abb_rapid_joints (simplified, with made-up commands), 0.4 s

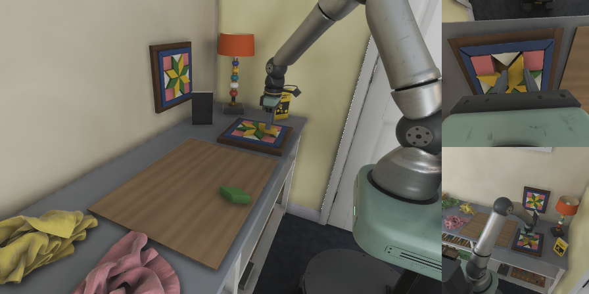R joints 23 28 -3 110 2 42 -30, 472 -205 71, -1 0 -100, -5 100 0, 35. Torso joints 323. Base. Camera 246 720 446, 38 -80 -46, -90 -44 3
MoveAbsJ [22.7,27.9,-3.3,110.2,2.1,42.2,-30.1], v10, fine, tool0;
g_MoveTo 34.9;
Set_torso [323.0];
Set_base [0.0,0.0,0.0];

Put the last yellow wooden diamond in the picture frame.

MoveAbsJ [22.8,28.9,-3.2,110.5,2.2,41.0,-30.3], v30, fine, tool0;
g_MoveTo 29.0;
Set_base [-0.2,0.0,0.0];
